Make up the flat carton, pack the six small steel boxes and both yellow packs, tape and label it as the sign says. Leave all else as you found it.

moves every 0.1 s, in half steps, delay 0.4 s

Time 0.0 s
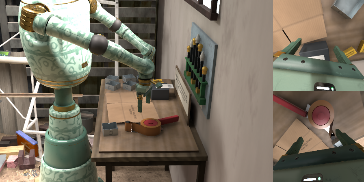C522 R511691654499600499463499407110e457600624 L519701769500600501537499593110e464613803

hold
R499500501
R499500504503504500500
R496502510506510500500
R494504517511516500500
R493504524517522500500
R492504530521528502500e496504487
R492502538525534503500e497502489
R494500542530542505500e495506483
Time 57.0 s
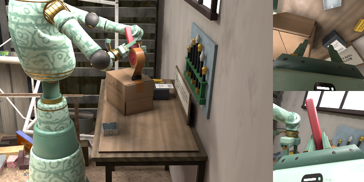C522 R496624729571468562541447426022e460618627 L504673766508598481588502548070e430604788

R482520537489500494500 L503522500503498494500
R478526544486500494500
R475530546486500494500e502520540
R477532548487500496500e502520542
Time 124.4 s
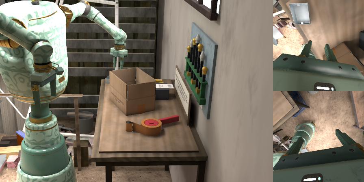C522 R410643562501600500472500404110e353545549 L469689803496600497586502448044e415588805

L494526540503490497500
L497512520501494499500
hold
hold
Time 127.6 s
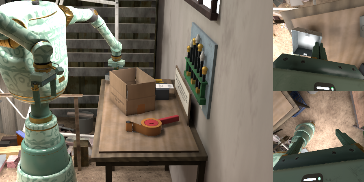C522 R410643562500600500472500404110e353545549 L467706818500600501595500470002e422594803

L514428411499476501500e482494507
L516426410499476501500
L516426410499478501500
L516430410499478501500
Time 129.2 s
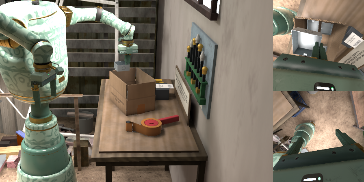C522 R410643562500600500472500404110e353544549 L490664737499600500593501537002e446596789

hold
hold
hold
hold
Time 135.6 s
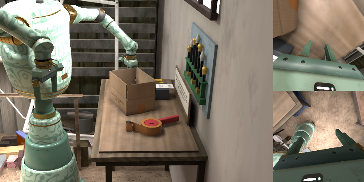C522 R408643576500600500467500406110e350545567 L493701796500600500455500589044e440599812

B494545482
B495542483
B495539485
B496535487
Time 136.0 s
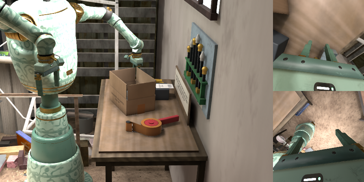C522 R406643592500600500463500407110e349545582 L502701807500600500459500591044e448599823

B496529489
L499498499 B497523491
B498516493
B499509496
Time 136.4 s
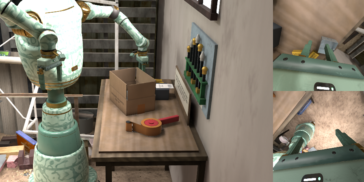C522 R405643610500600500458500409110e347545606 L513701820500600500464500593044e461599840

hold
hold
hold
hold
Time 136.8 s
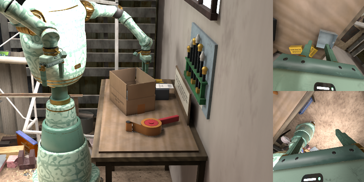C522 R405643616500600499456500410110e347545613 L517701824500600500466500594044e466599845

hold
L500522503500498500500
L500544503
L500556500500498500500
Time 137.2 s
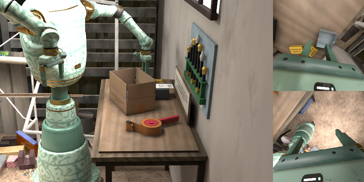C522 R405643616500600500456500410110e347545614 L517701824500600500466500594044e466599846

L500558500500498500500
L500552500
L500540500500498500460
L500520500500500500460
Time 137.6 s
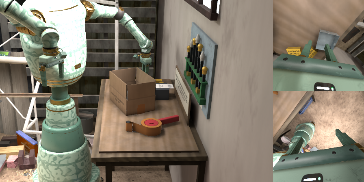C522 R405643616500600500456500410110e347545614 L517709824500600500465500594044e469603843

L500506500500500500460
L500500500501500499490
L500500500
hold
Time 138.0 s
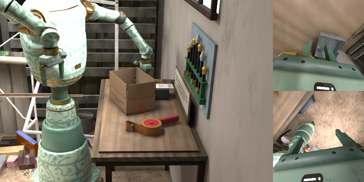C522 R405643616500600500456500410110e347545614 L517717824499600500464500593026e471608839

L500496500
L499476499
L499452493499504499500
L495430474500514500500
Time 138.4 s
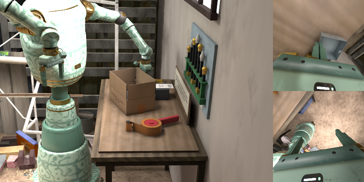C522 R405643616500600500456500410110e347545614 L517717824500600501465499593002e471609839

L488418453499524501500
L485418433499534501500
L484422421500540500500
L482426415501542501500
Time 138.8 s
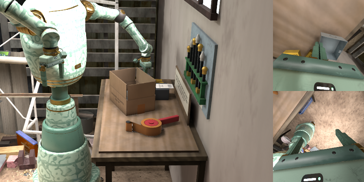C522 R405643616500600500456500410110e347545614 L517711823500600500467500594002e470606842

L482426415501544501500
L482426415500544500500
L482426415499544501500
L482426415500544503500
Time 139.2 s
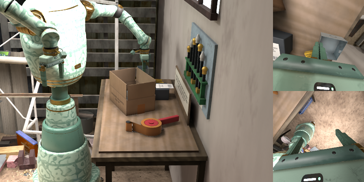C522 R405643616500600500456500410110e347545614 L513691806500600500496500600002e467598846

L482430412501544501500
L480438408500544500500e540496464
L479448403500546500500
L476464398500546500500
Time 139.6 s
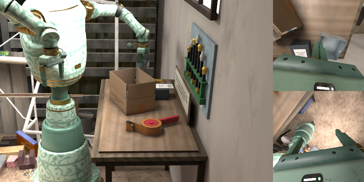C522 R405643616500600500456500410110e347545614 L509675787500600500528500596002e470597843

L476480392499544501500
L476492389500544500500
L475500391500542500500
L476502395500540500500
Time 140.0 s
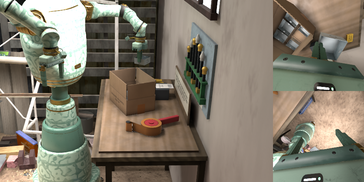C522 R405643616500600500456500410110e347545614 L505664766500600500559499581002e480597833

L479502403500538500500
L483502425499530499500
L487500449497520500500
L492498477
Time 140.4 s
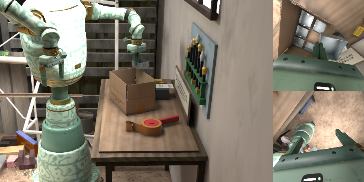C522 R405643616500600500456500410110e347545614 L500664745500600501579500561002e488600819

L497498494500502500500
hold
hold
L500524500
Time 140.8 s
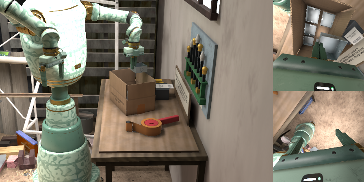C522 R405643616500600500456500410110e347545614 L497664731500600500590500544002e494602803

L500550500
L500578500
L501596499499498499500
L501608499
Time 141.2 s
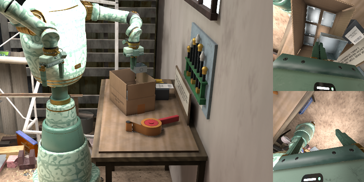C522 R405643616500600500456500410110e347545614 L497664730500600500590500544002e494602802

L501612499
L504612501
L508606503
L507588502
